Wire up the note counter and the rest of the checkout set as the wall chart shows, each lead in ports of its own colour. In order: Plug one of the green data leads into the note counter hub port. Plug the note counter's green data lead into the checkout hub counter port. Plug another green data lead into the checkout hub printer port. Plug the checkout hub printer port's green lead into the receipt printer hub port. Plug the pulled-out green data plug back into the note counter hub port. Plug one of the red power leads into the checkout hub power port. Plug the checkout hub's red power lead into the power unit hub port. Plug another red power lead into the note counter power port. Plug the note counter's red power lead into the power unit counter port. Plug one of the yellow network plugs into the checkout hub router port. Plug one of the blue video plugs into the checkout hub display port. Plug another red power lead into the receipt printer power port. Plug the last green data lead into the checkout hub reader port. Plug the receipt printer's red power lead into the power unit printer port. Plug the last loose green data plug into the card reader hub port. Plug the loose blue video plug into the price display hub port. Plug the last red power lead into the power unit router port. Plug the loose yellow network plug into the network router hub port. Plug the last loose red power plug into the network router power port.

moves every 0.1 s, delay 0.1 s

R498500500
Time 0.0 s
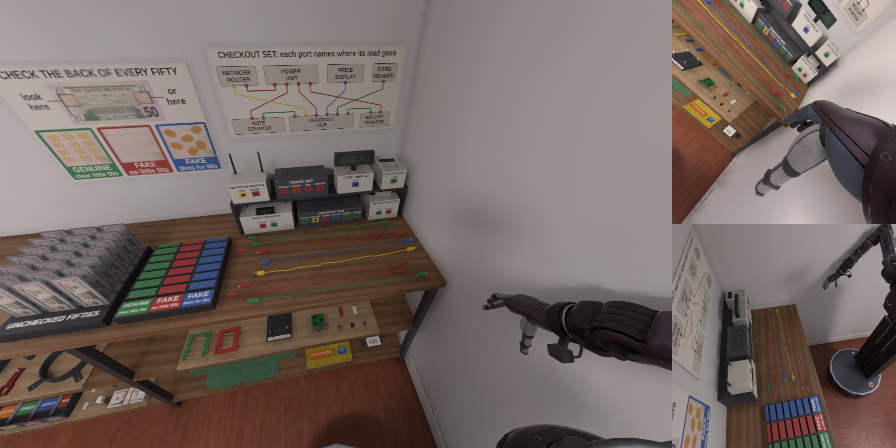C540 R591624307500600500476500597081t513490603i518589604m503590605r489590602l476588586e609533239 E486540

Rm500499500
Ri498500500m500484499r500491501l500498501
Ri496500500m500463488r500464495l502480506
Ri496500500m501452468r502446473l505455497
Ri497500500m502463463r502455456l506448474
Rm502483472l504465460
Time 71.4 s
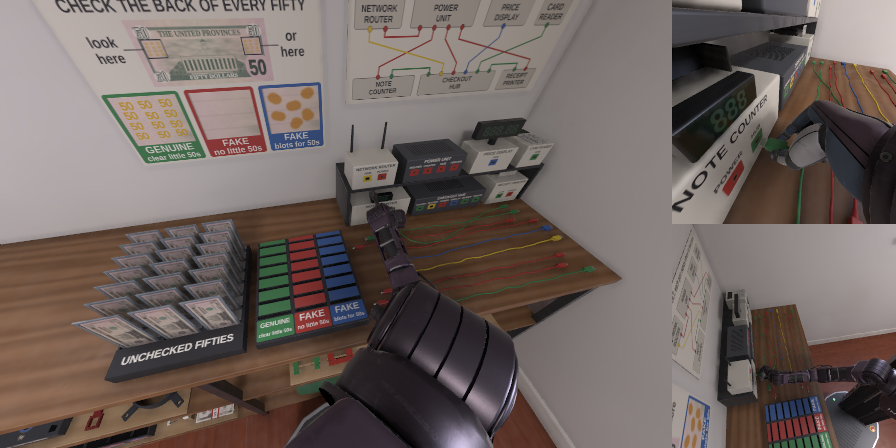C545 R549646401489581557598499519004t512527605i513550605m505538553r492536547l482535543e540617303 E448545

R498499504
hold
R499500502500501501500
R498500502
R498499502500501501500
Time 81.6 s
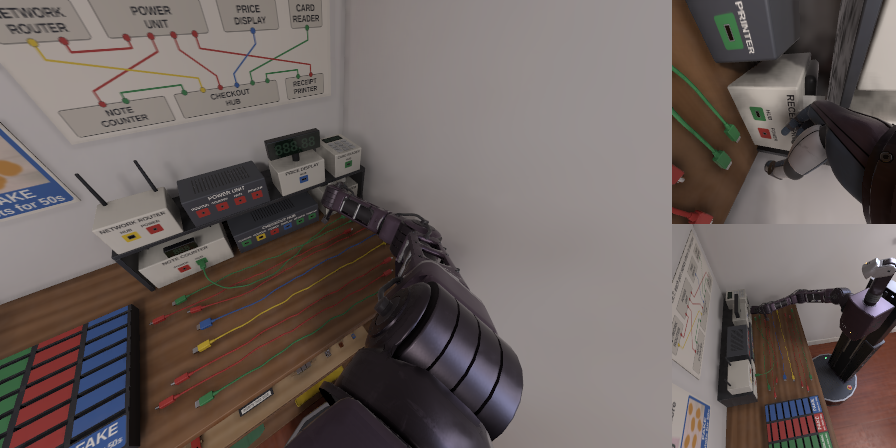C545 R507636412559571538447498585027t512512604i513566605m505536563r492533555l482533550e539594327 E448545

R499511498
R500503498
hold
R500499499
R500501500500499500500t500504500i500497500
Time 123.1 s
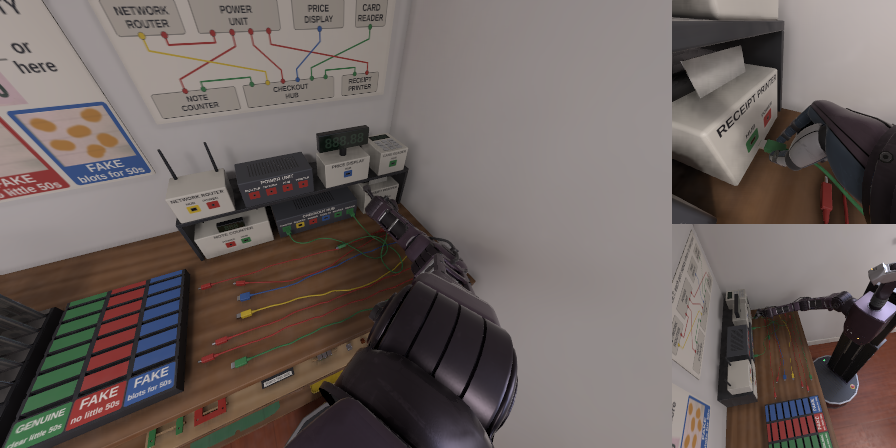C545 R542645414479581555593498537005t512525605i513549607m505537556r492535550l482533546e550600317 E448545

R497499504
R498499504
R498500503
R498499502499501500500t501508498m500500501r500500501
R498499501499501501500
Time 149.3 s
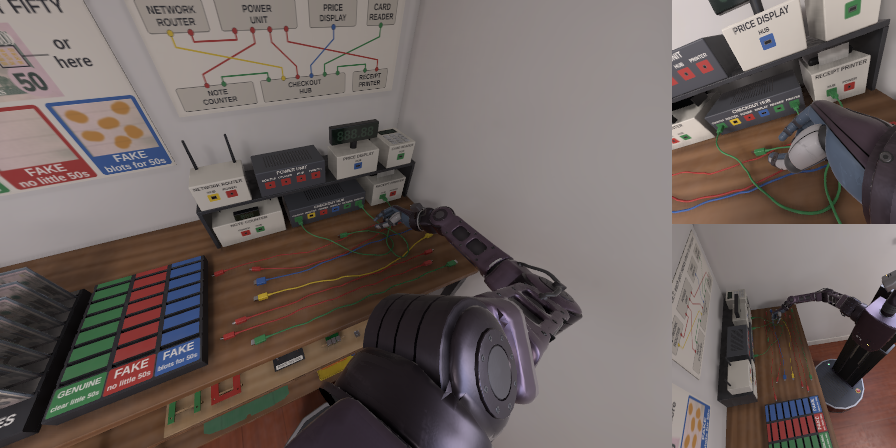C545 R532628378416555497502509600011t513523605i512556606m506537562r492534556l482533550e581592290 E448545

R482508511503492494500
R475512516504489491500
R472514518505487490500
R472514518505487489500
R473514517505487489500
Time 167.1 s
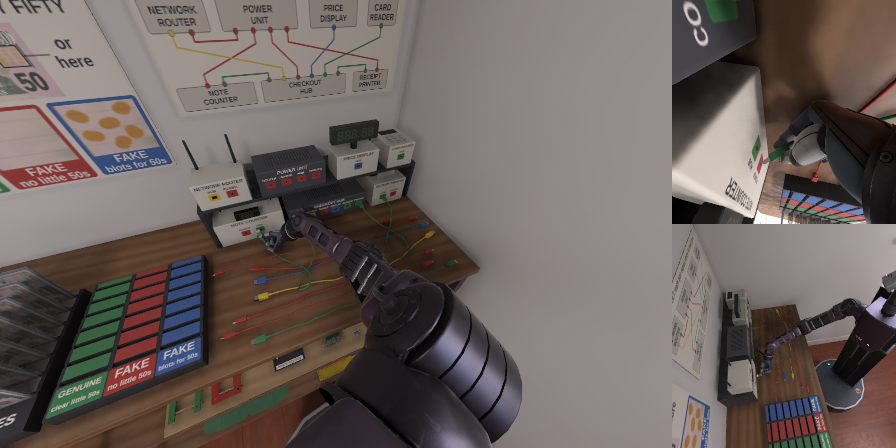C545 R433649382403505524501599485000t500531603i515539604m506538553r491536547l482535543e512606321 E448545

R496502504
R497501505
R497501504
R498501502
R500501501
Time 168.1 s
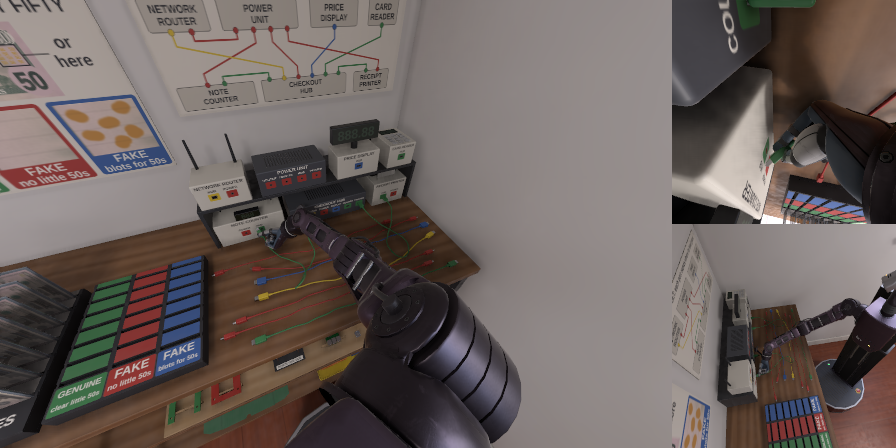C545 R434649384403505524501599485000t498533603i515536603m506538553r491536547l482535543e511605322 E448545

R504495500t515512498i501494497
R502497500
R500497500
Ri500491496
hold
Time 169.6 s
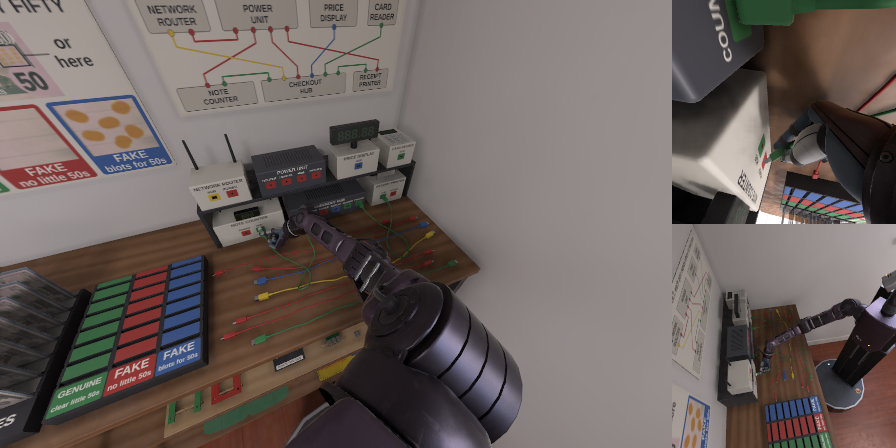C545 R436647382403504525501599487000t499532603i515538604m506538553r491536547l482535543e517607321 E448545

R502501493509504500500e517506494
R502501493510505501500
R501500494507504501500
hold
R500499499501500500500
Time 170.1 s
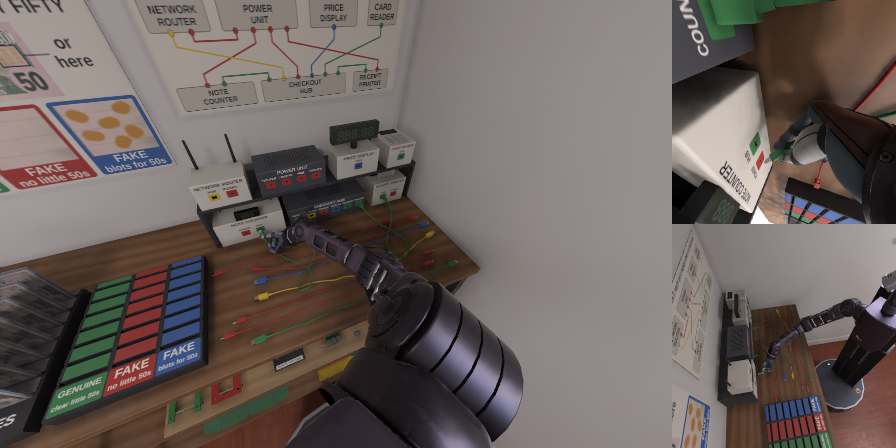C545 R437647380405500532500600499000t499532603i515538604m506538553r491536547l482535543e523609318 E448545

hold
hold
hold
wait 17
R504496489502499499500
R509494480505497498500
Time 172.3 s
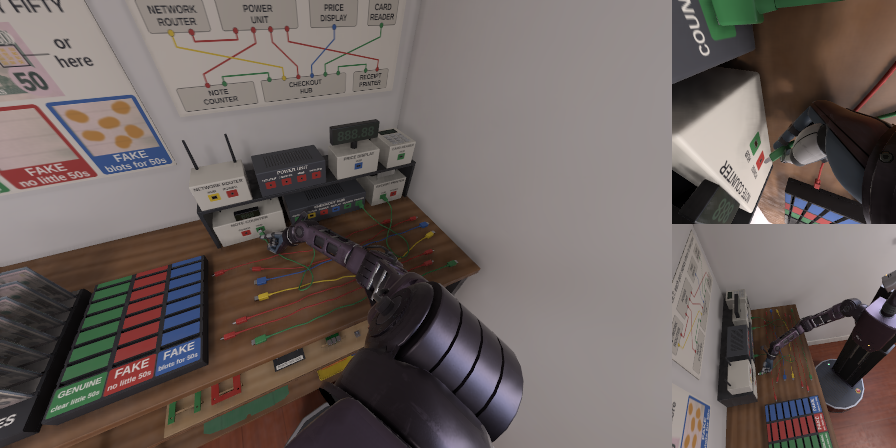C545 R437647379405500531501600500000t499532603i515538604m506538553r491536547l482535543e525610317 E448545

R513492476509493496500
R515492479513490494500t514516497i502489495
R519493484515488493500t515514497
R522493488515488494500t514513498i501491496
R524494494515489494500t515515497i502490495
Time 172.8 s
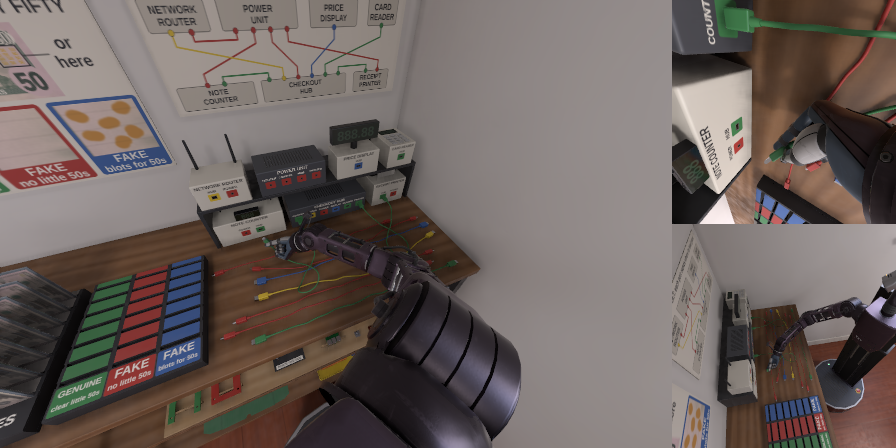C545 R446644369401505515509597523000t499532603i516538604m506538553r491536547l482535543e540607316 E448545

R525495499515489493500t514514498i501491496
R526496503515488493500e523478509
R526497505515488494500e521477509
R525498508514489494500
R525498509515489493500
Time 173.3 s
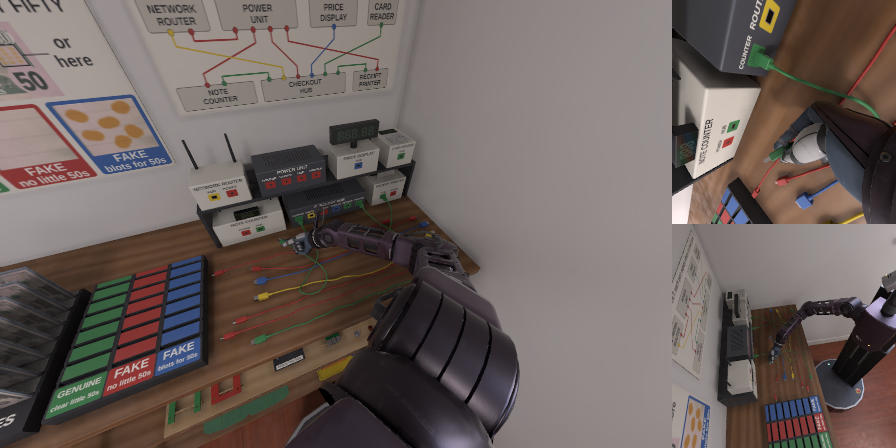C545 R460642371401515498512586550000t499532604i515538604m506538553r491536547l482535543e551597320 E448545

R524498509515489493500
R525498509515489493500
R524498509515489493500
R524498509515489493500
R524498509515489493500
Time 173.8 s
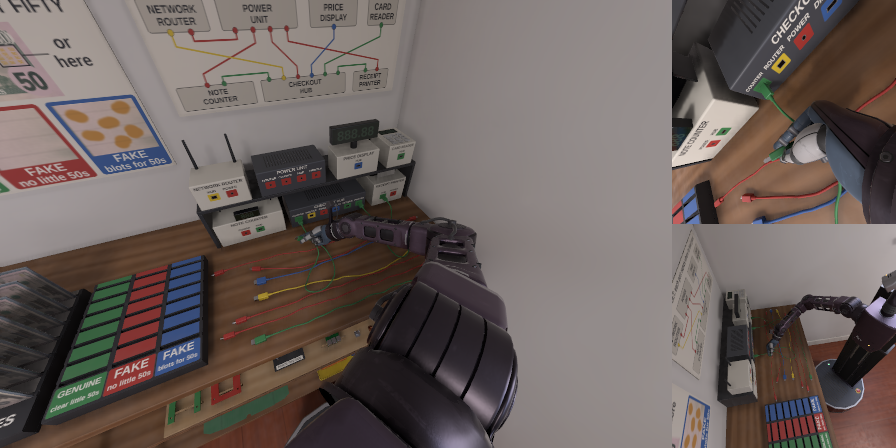C545 R473642376406530484510567573000t499532604i515538604m506538553r491536547l482535543e557589321 E448545

R524498509515489493500
R523497508515488493500
R524498508515488493500
R524498508515489493500
R524498508515489493500
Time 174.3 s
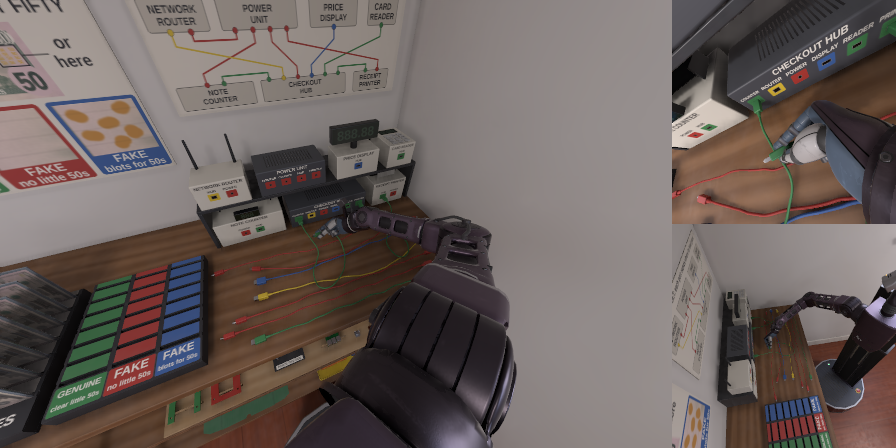C545 R486642380415547476500545589000t499532604i515538604m506538553r491536547l482535543e561588319 E448545

R523498509515489493500
R523499509515489493500
R523501508515489493500
R524503508515488493500
R522506507515488493500
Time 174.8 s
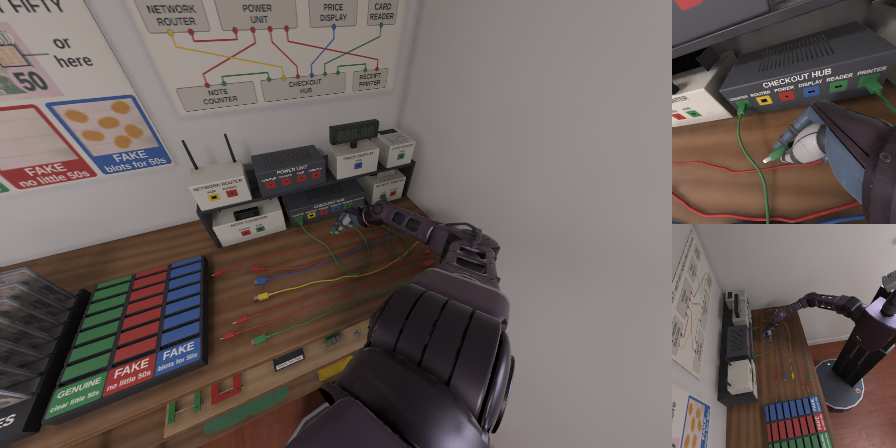C545 R499643385427564475485520597000t499532604i515538604m506538553r491536547l482535543e563591315 E448545

R520509507515489493500t514516496i502489495
R515515505515489493500t514518496i502487494
R510520503514490494500t515520495i503485493
R504520501508494496500t515521493i503484491
R501517499503498498500t515523492i503483490
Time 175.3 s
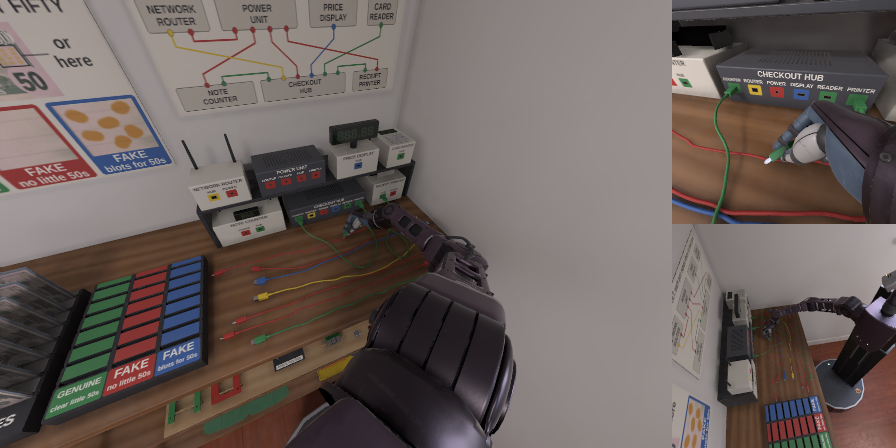C545 R507651388438576480469500595000t498533603i515537603m506538553r491536547l482535543e558598313 E448545

R499509499t516525491i504482489
Rt515523493i503484491
R499508500t516524492i504482490
hold
hold
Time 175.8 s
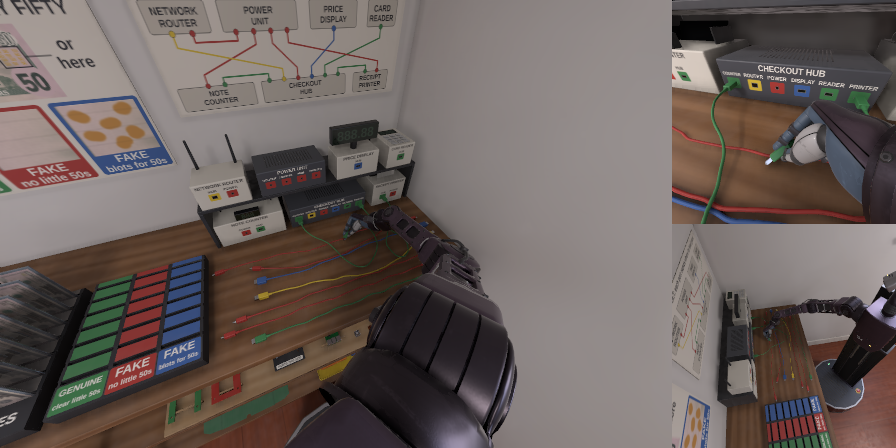C545 R507652389438576480469499595000t499534603i515537603m506538553r491536547l482535543e557599315 E448545

R499501501i504482489
hold
hold
hold
hold
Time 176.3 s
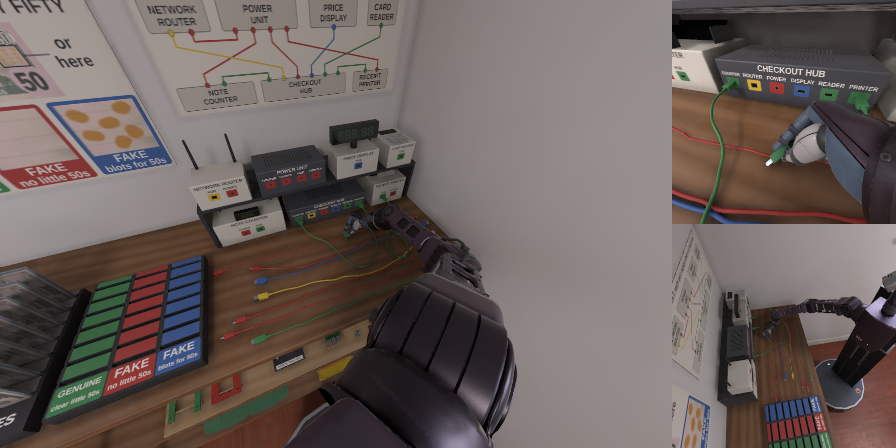C545 R507652389439576480469500595000t498534603i515536603m506538553r491536547l482535543e557599314 E448545

R499500500
hold
hold
hold
hold
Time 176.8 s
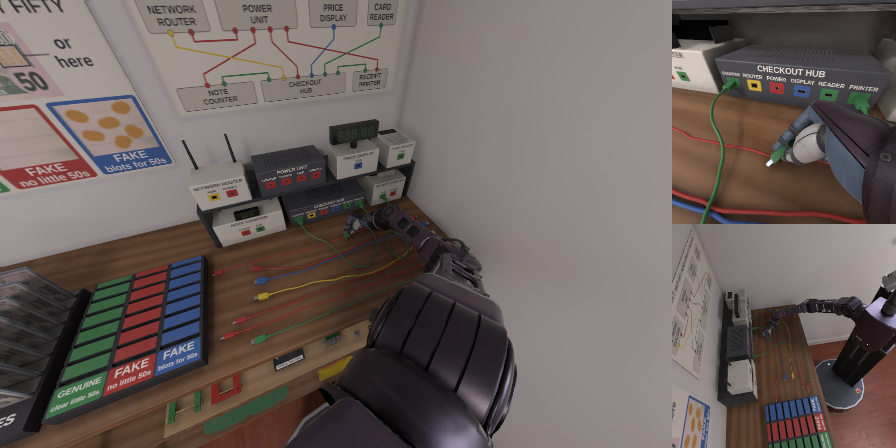C545 R507652389439576480469500595000t498534603i515536603m506538553r491536547l482535543e557599314 E448545

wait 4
R499503499t516517495i502490494m500499501r500500501l500500501
R500507498t513501500i499507501m500499504r501498503l501499504
R500508497t513488502i497522503m500498507r501498507l500499504
Rt512484502i497523502m500499507r500498507l501498506
Rt512481502i498521500m500500506l500499504
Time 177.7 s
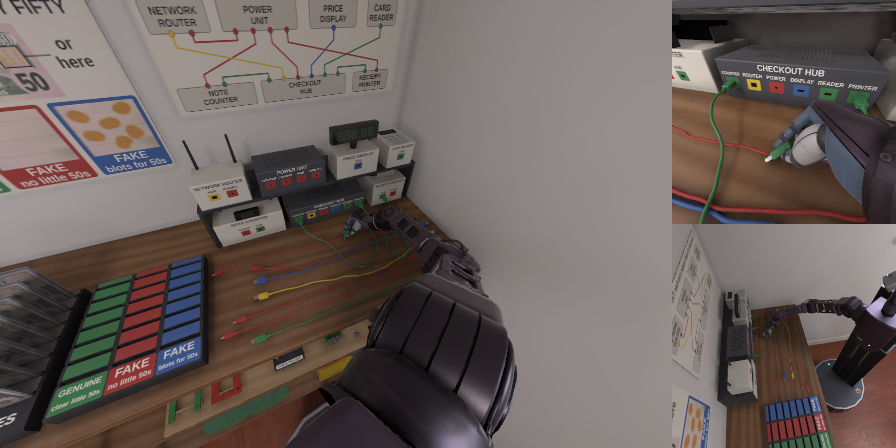C545 R507653389439577480469500595000t505531603i514550606m506536558r492534551l482534546e556600314 E448545

Rt508483500i499511499m500500502
Rt506487500i500502500m500500502r500500501l500500501
Rt503495500
Rt498503500i500497500
Rt496506501i500497500
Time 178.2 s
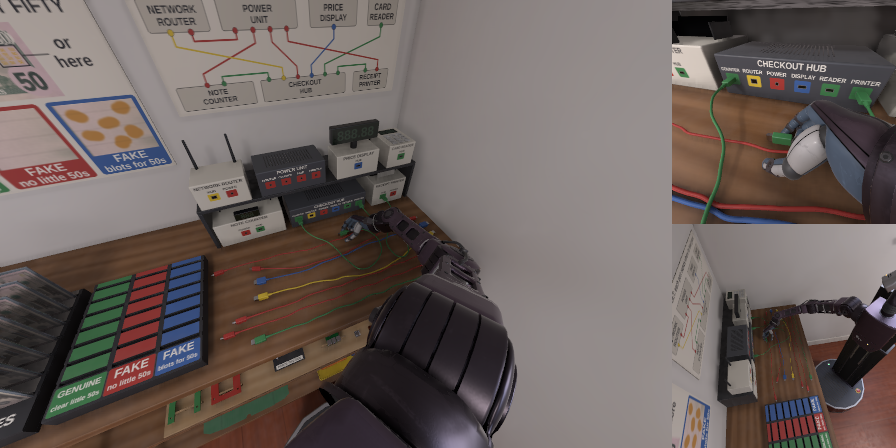C545 R507654388439576480469500595025t517512604i513563605m506536563r492533555l482533550e556600313 E448545

R499499499i500497500
Rt498503500
Ri500498500
Ri500500499
R500495500i500501500
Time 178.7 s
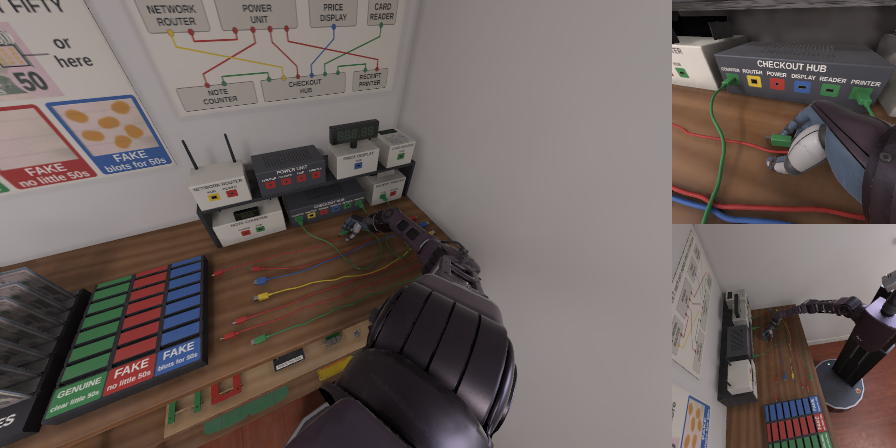C545 R507654388439576480469500595017t513518604i513560605m506536563r492533555l482533550e557600313 E448545

R502491500i500501500
R507488502
R511486503
R513487504
R512490503
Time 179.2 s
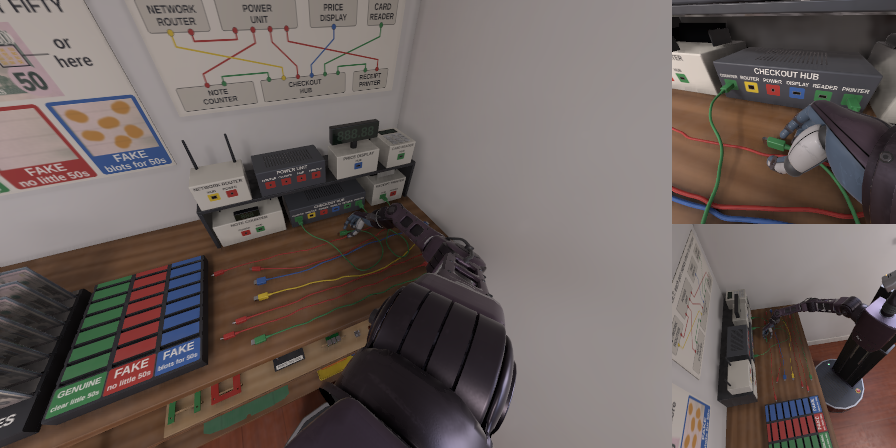C545 R511648389439576480469500595018t513518604i513561605m506536563r492533555l482533550e560597314 E448545

R507493502
hold
hold
hold
hold
R499506504500502500500t500503500i500497500
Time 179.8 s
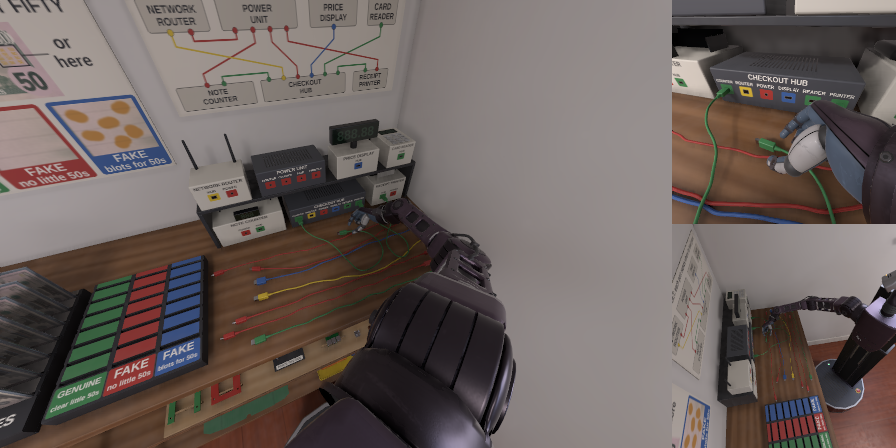C545 R513646390439576480469500595018t513518604i513561605m506536563r492533555l482533550e560596314 E448545

R498513509500505500500t500507500i500492500
R498517507500505499500t501506499i501494499m500500499
R498516502501503499500t500503500i500496500
R499510499t500503500i500495500
R499503499500501500500i500497501
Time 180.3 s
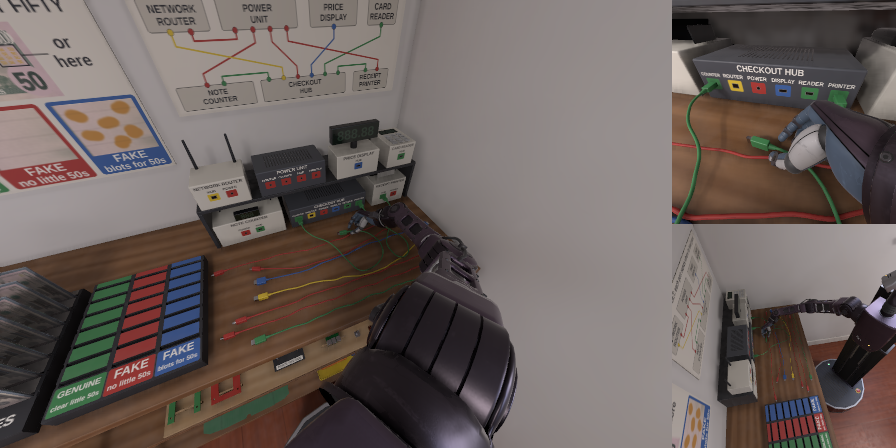C545 R513653393438577484474500597009t513524604i513554605m506536562r492533555l482533550e555599315 E448545

Ri500496500
R500499499t500503500
Rt500502500
R499499499t499500500i500501500
Rt500496500i500504500
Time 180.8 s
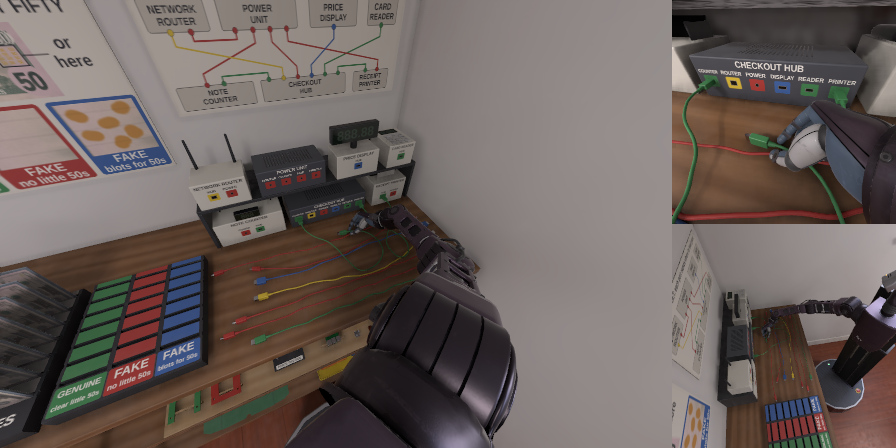C545 R513654393438577484475500597003t513527604i513550605m506536562r492533555l482533550e555599315 E448545

R498499499t500494500i500507500
R497499498
R495499498
R494500497
R492499497
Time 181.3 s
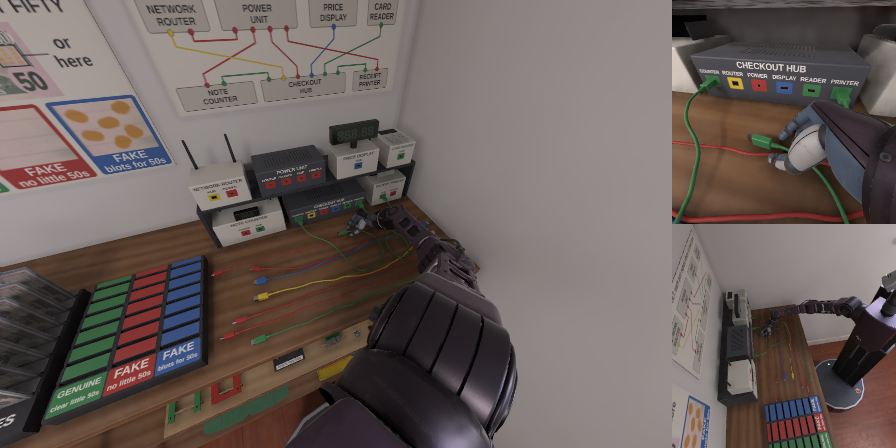C545 R511654393438577484475500597012t513522604i513557605m506536562r492533555l482533550e555600315 E448545

R492499497
R491499497
R492500497
R494500497
R496500498
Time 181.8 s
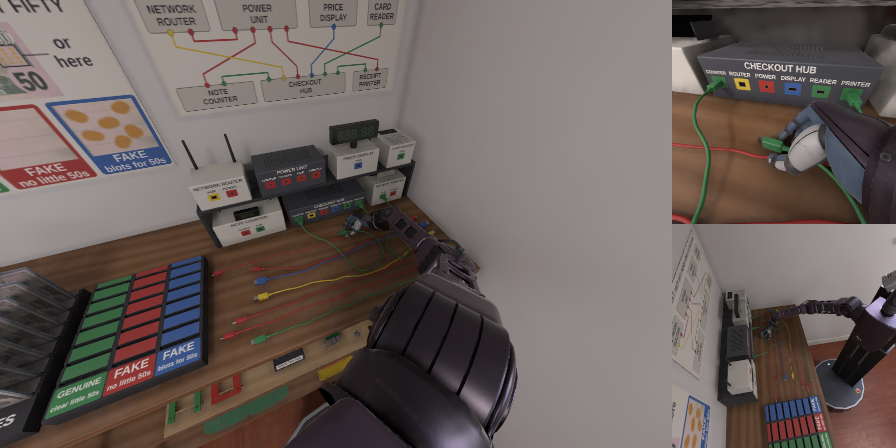C545 R508654392438577484475500597013t513521604i513557605m506536562r492533555l482533550e555600314 E448545

R497500499
Rt499500501
hold
hold
Rt500506500i500495500
hold
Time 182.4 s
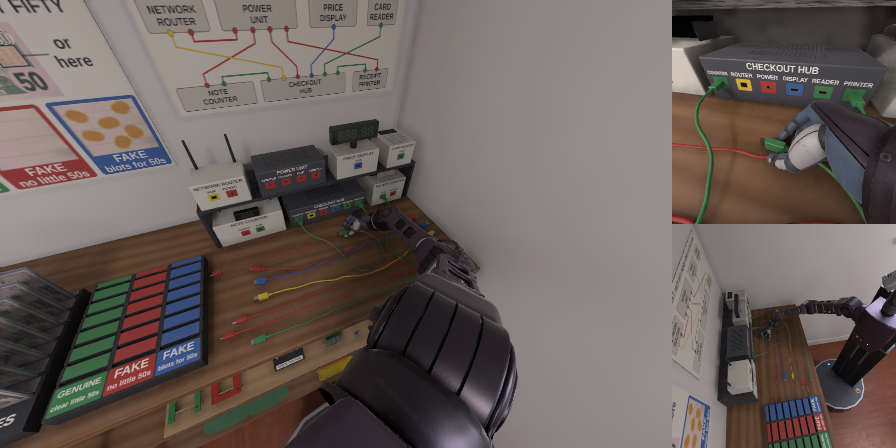C545 R507654392438577484475500597012t513522605i513557605m506536562r492533555l482533550e555600315 E448545

Rt500507500i500495500
Rt499506500i500495500
Rt499506499i500495500
Rt499507499i501494500
Rt499507499i501497500
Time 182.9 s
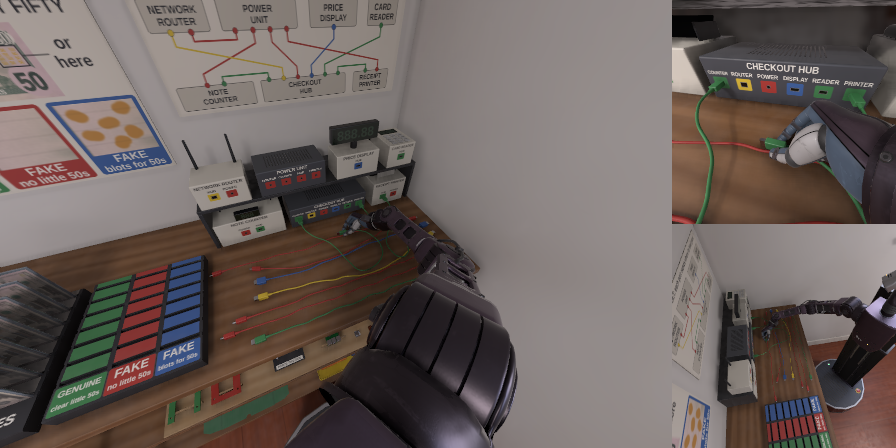C545 R507654392438577484475500597001t514529605i513550606m506536562r492533555l482533550e555600315 E448545

Rt499505499i501495499
Rt500514495i502486495m500500499r500500499l500500499
Rt501521491i503478491m500500497r500500497l501500498
Rt501524490i504476489
Rm500500497l501501498
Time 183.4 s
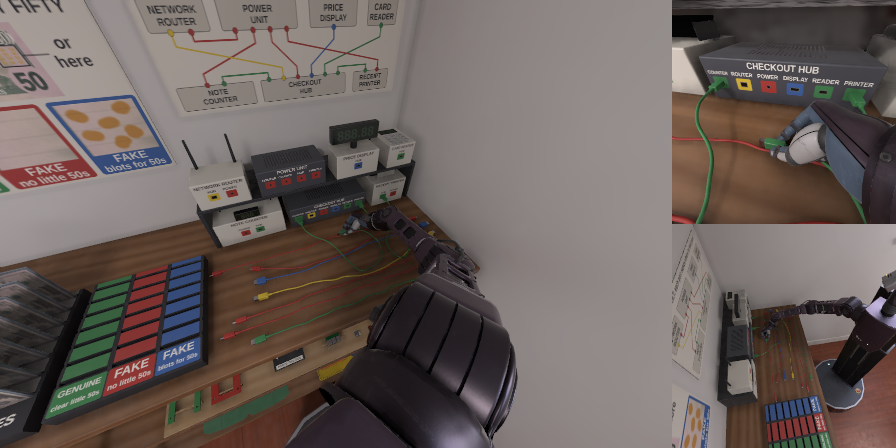C545 R507654392438577484475500597000t514531605i515548606m506536560r492533553l482533548e555600315 E448545

Rm500500497r500500498l501500498
Rr500500498
Rm500500497r500500498l500500498
hold
R500499499m500500497r500500498l500500498
R499489499499501501500
R498479499496503502500t501520492i503480492m500501498r500501498l500501498
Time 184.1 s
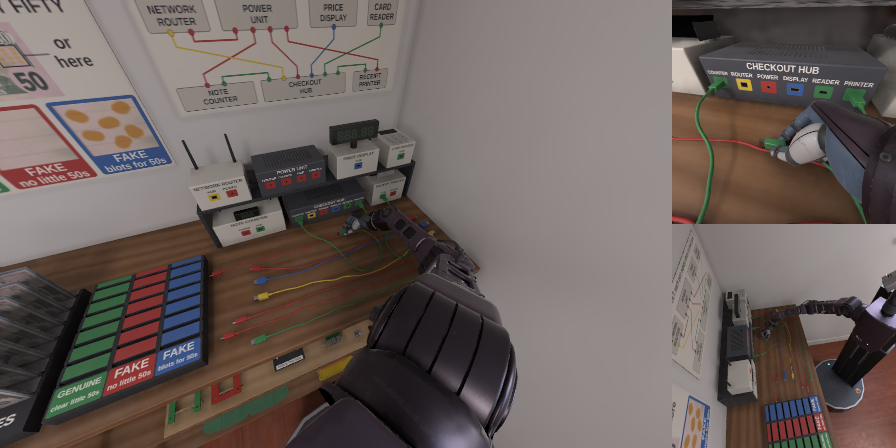C545 R507653391438576484475500597000t513531605i514548606m506536555r492533550l482533545e556599314 E448545

R493476496492506505500t501514495i502486495
R487479493488509507500t501511496i502488496m500501499e512484505
R481484491486510508500t501514495i501486494r500501499l500501499
R478489489485510507500t501516494i502484493
R476494489485510508500t502518493i503482492
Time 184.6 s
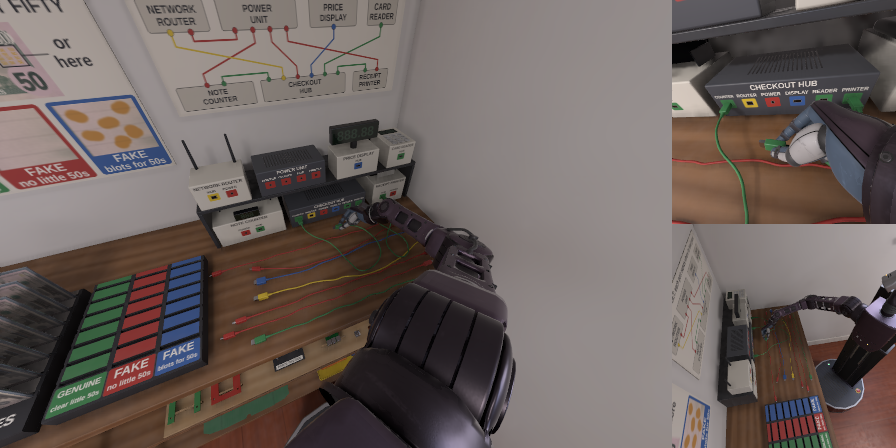C545 R501643389428566480488516598000t513531605i513548606m506538553r492535548l482534543e562591316 E448545

R476497488485510508500t502516494i503484494r499501499
R475499488485510508500t502514495i503487495
R476500488486510508500t501512496i502489496
R475500488486510508500r500501500
R475500488486510508500
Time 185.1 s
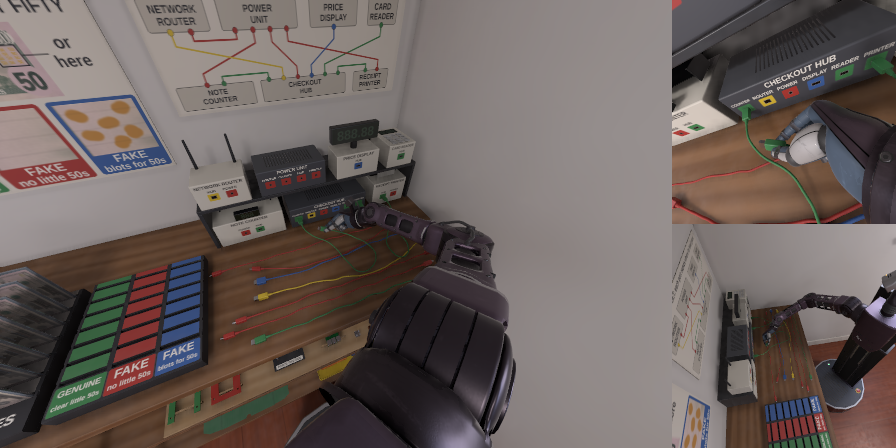C545 R488642383415549479501541591000t512531605i514548606m506538553r491536547l482535543e561590318 E448545

R476501488485510507500i501488496
R475502487485510508500
R475501487486510508500
R475501487486510508500
R475501487485510507500
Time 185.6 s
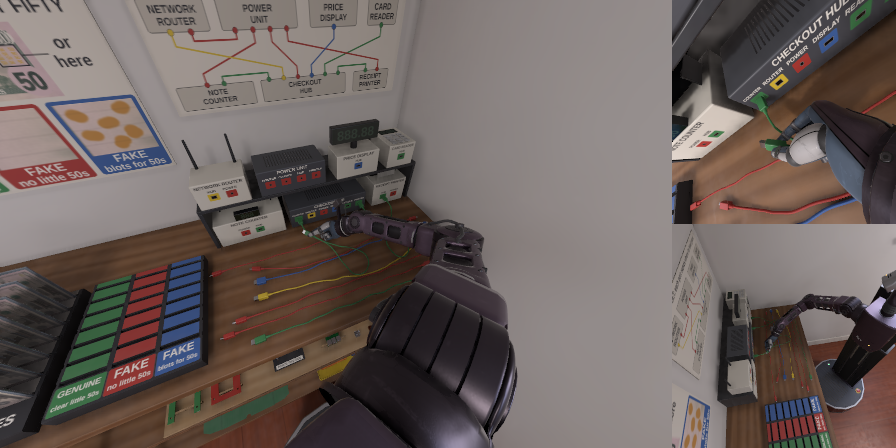C545 R475642377406531484509564576000t512531605i513549606m506538553r491536547l482535543e557591320 E448545

R475501487485510507500
R475501487485511506500
R475501486485511506500
R474501486485511507500
R474501487485511507500
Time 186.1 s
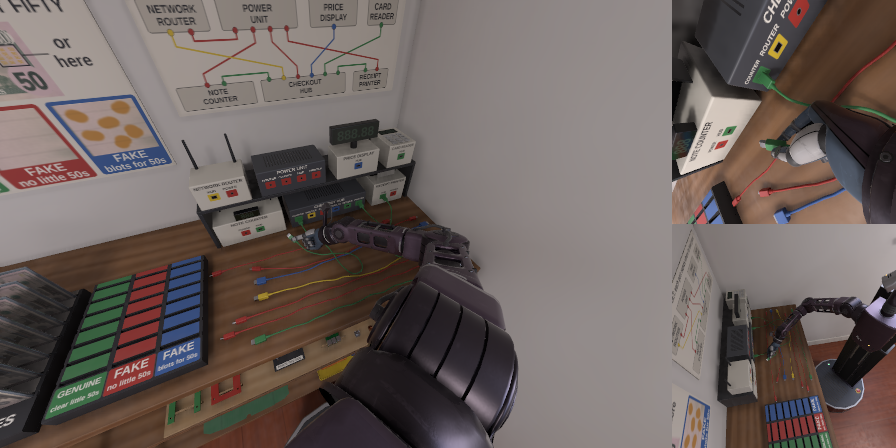C545 R462642371402517496512583554000t512531605i513549606m506538553r491536547l482535543e552597319 E448545

R474501489485511506500
R474501490486510506500
R473502493486511507500
R473503497485511507500e477515496
R474503502485511506500
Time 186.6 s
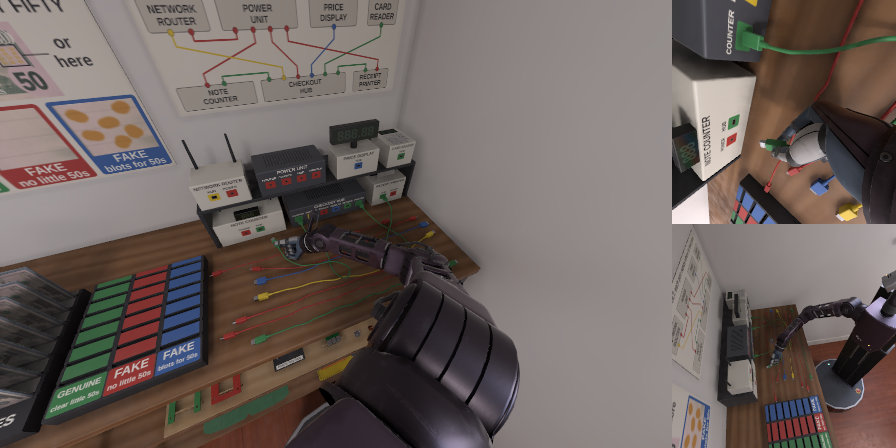C545 R448643367401506513509596528000t512531605i513549606m506538553r491536547l482535543e541607316 E448545

R476504508486510506500
R480505514486510506500
R484506518486510506500t502513496i503486495
R489505519491507504500t502515495i503484494
R492504516496503502500t502517494i503482493
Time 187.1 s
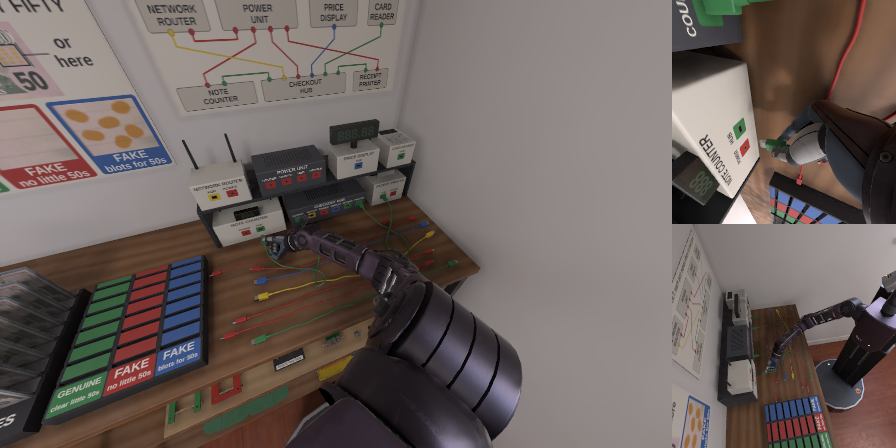C545 R438646374404500530501600502000t512531605i514549606m506538553r491536547l482535543e527610316 E448545

R496502509499501500500t502519493i502480492
R498500503t502512496i502486495
Ri502487495
Rt502512496
hold
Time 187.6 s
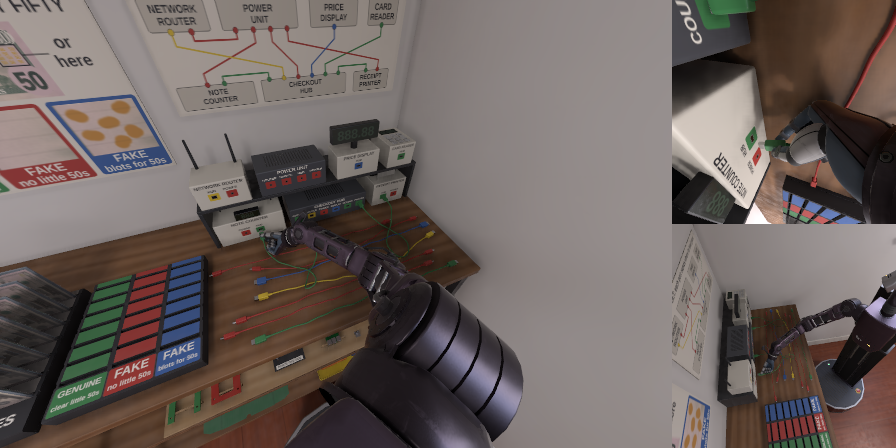C545 R436647378405500531500600500000t512531605i515548606m506538553r491536547l482535543e524610317 E448545

R500500500499500500500
R500502503496500500500
R500502505495500500500
R499501505
R498500504
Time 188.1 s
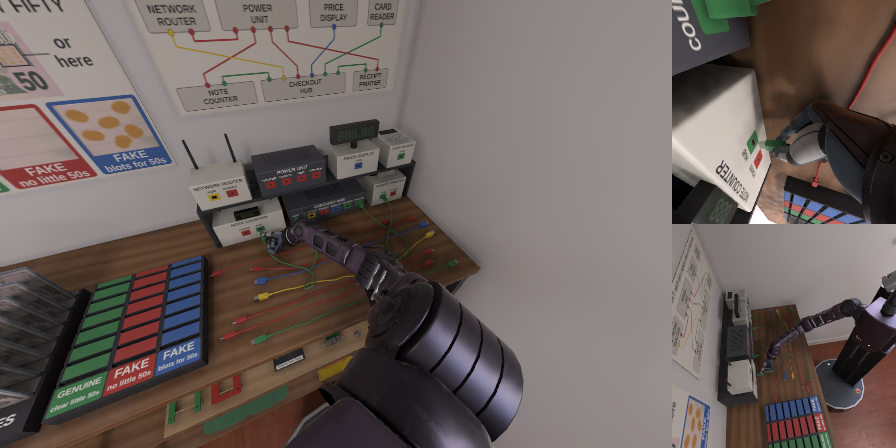C545 R436648380405502531500600495000t512531605i515549606m506538553r491536547l482535543e521609318 E448545

R497499504
R498499504
hold
R500498501
hold
